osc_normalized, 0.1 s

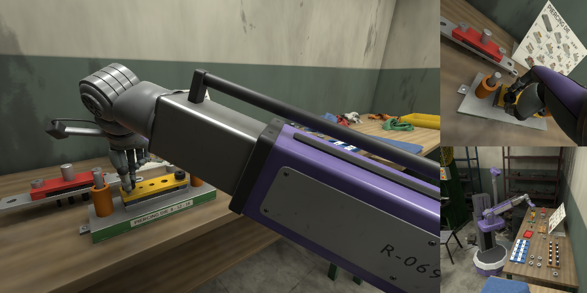R 270 602 99, 0 0 -100, 89 46 0, 23, tips 15 27 122, 24 65 123, 7 64 124, -9 31 76, -18 31 68. Base. Camera -104 337 323, 93 14 -33, 15 -99 0

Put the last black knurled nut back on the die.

[0.002, 0.003, -0.005, 0.000, 0.000, 0.000, 0.59, 0.000, 0.000, 0.000, 0.000, 0.000, 0.000, 0.000, 0.000, 0.000, 0.000, 0.000, 0.000, 0.000, 0.000, 0.000, 0.000, 0.000, 0.000]
